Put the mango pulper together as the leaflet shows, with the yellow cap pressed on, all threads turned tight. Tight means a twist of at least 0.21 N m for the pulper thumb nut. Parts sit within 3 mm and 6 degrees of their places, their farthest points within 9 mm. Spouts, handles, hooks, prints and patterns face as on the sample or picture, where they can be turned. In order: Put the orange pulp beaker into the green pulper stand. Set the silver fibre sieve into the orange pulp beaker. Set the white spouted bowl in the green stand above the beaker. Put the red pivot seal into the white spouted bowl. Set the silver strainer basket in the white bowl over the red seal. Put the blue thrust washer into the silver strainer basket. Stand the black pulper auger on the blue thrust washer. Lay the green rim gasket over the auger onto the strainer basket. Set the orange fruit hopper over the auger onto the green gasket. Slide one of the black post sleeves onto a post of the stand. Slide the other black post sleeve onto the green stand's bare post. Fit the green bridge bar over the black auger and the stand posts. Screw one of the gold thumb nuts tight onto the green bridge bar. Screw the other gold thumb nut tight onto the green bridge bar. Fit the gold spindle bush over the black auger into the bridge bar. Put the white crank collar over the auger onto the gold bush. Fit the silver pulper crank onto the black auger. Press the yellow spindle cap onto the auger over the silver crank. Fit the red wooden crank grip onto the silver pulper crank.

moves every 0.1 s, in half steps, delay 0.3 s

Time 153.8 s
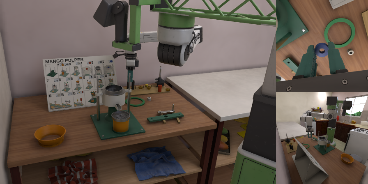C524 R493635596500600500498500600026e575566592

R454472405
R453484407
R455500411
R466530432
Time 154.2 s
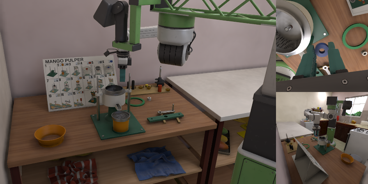C524 R483628577500600500498500600026e564561595

R479558457
R492562481
R497550495
R500528500
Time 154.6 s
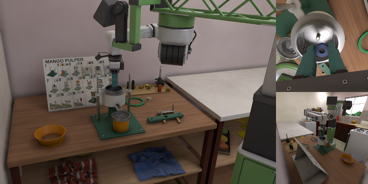C524 R475631561500600500498500600026e548561599

hold
hold
hold
hold
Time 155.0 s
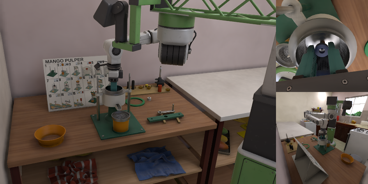C524 R474640559500600500498500600026e545567599

hold
hold
R501498502
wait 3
R500504500
R500510500
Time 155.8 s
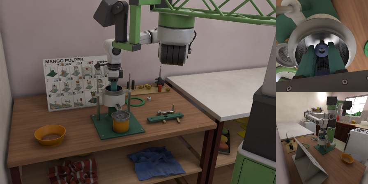C524 R474640559500600500498500600026e545567599

R499514498
R499514498
hold
hold
R500500500
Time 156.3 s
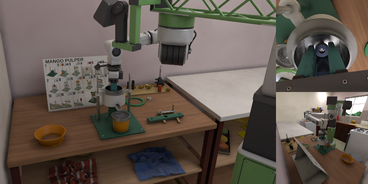C524 R474641559500600500498500600026e545568599

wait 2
R500512500
R500524500
R500524500
R502516499500500500511
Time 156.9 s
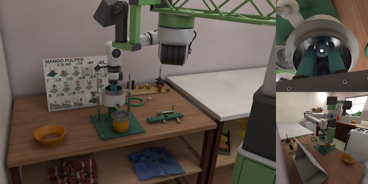C524 R474643559500600500498500600026e545569599

R500508500
hold
hold
R502500499
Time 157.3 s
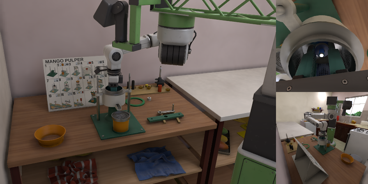C524 R474647559500600500498500600026e544571599

hold
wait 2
R500476500
R500450500
R502422504500502500500
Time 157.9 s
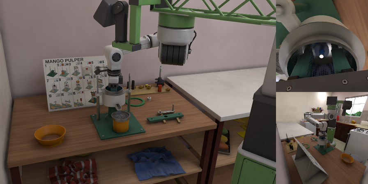C524 R474648559500600500498500600037e544572599

R509410513500504500500e523452497
R526424540501512502500
R546452569499520503497
R556476588499526503500
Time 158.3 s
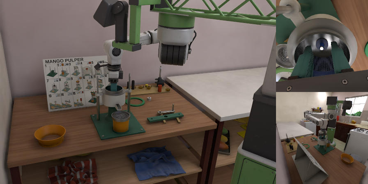C524 R474638559500600500499500600037e545566599

R557490594500528504500
R557498594502528504500
R556500597502528504500
R556502597501528502500
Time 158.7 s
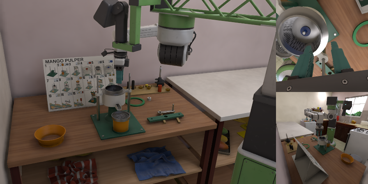C524 R482627572498600500511500599037e562560596

R556502597501528502500
R555500595502528504500
R555500595504528503497
R556500597504528503500
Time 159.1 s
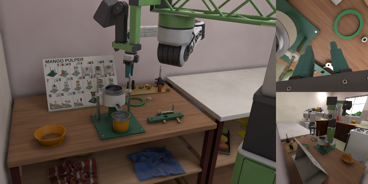C524 R494627592496600501531501595034e579560590

R555500598504528503496
R556500597502528504500
R555500595504528503500
R556500597504528503500
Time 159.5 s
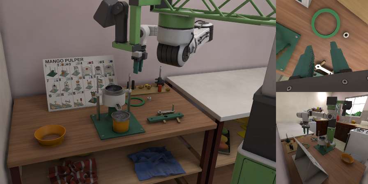C524 R506627612494600503550500587031e587561585

R555500598504528503500
R555500598504528503500
R555500595504526503497
R555500595503528501500
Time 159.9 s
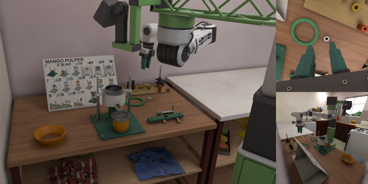C524 R518627633493600506566500575030e590563583

R555500598504528500500
R553498599505528502500
R554500596505528502496
R552506593505526502500
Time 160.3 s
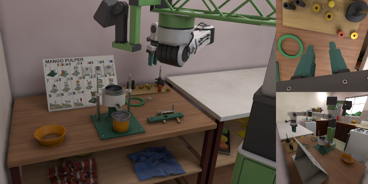C524 R530627653493599509580501560030e588564585

R547514584504524500500
R530526556503516501500
R512534527502508499500
R502526508502502499500
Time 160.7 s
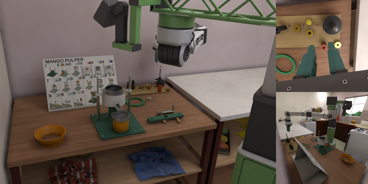C524 R541628673493599512590501543026e579566590

hold
hold
hold
hold
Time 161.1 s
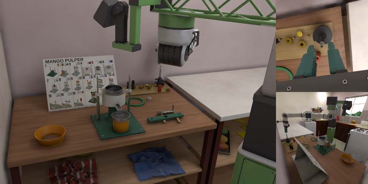C524 R545633680494599514593500536026e572570593

hold
R500518500
R500536500
R500552500
R500554500
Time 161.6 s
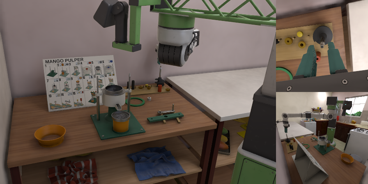C524 R545634681494599514593500536026e572571593

R502550499
R500542500
R499528498
R499520498
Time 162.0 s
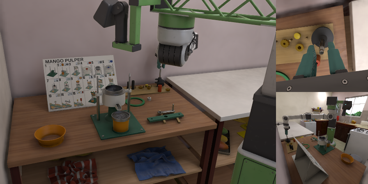C524 R545643681494599514593500536026e571576593

hold
hold
hold
R500500500500500500474
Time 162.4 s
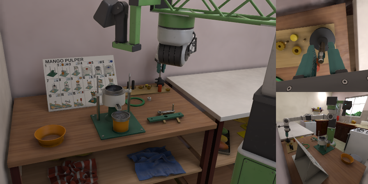C524 R545650680494599514593500536026e570579593

hold
hold
R500498500
hold
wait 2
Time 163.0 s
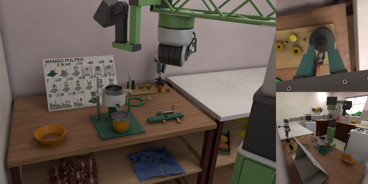C524 R545650680494599514593500536025e569580593

hold
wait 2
R500476500
R498450496500498500500
R490424485500490500500
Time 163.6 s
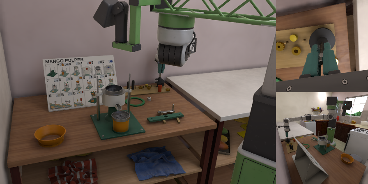C524 R545650680494599514593500536011e569579593

R479416468500478500500
R464428445500462500500
R451448422500450500500
R443464410498442501500
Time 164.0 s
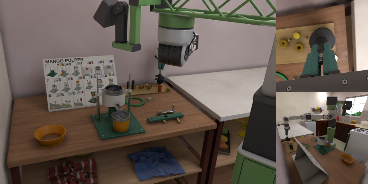C524 R545642679494599514592500539011e572575593

R442466409498440501500e542490477
R442470409498438501500
R441470407498438501500
R441468407498438501500
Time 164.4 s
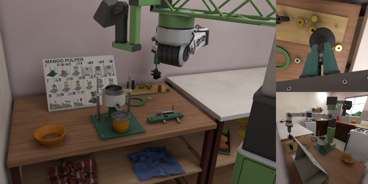C524 R534629663490599511571500570011e586567586

R441468407498438501500
R441468407498438501500
R441470407499440503500
R441470407498440501500
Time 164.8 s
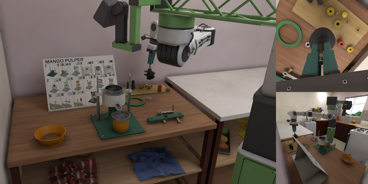C524 R523623646486599506539500592011e590565584

R442468409500438500500
R442468409500438500500
R444470408498438501500
R442470409498440501500
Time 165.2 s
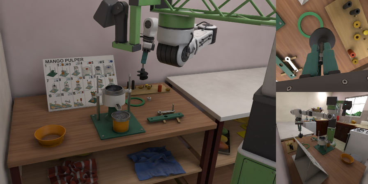C524 R511617626485599499497500600011e590562583

R442468409498440501500
R445468409500440500500
R447468408500438500500
R445470409500440500500
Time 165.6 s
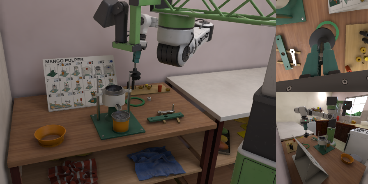C524 R499611607487599492454501589011e585560586

R445470409498440501500
R448472407498440501500
R452474406498440501500
R458486404500442500500
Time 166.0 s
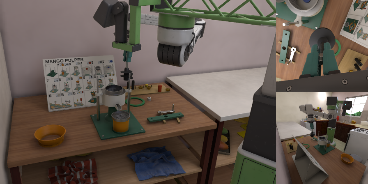C524 R486604586492599487417500556011e571556593

R463502409500446500500
R475534436500462500500
R487562466498478501500
R495566487
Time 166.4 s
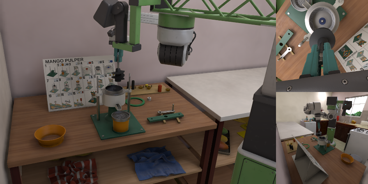C524 R477600569497599485402501521011e559554596

R500550496500498500500
R502526499
hold
hold
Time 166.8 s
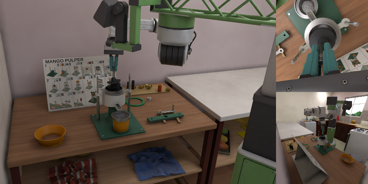C524 R474611559500599484400500502011e550561598

R500498500
hold
R500502500
R500504500
R500508500
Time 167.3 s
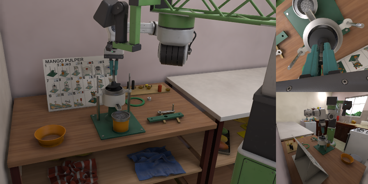C524 R474614559500599485400500502011e550562598

R500512500
R500510500
hold
R500500500
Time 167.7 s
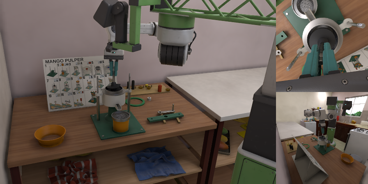C524 R474616559500599485400500502011e550563598

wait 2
R500504500
R500512500
R500514500
R500510500500500500510
